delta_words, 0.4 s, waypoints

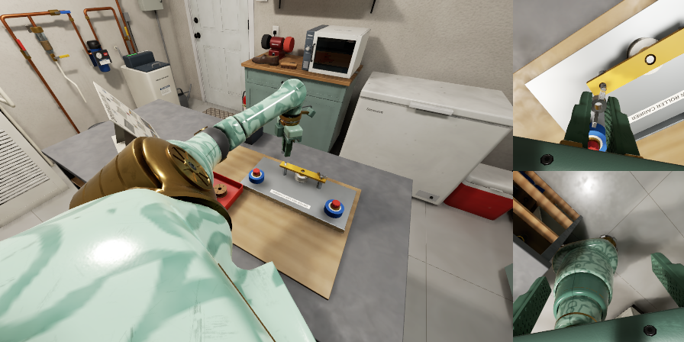R 368 412 -94, 0 100 0, 44 0 -90, 110. L 108 450 598, 1 100 0, 26 0 -97, 16. Base. Head 64 42. Camera 576, 0 68 74, 100 0 0

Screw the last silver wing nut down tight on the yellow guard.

R right 0 L right 3 down 4 near 5 tipaway 0 close 16 B500500500
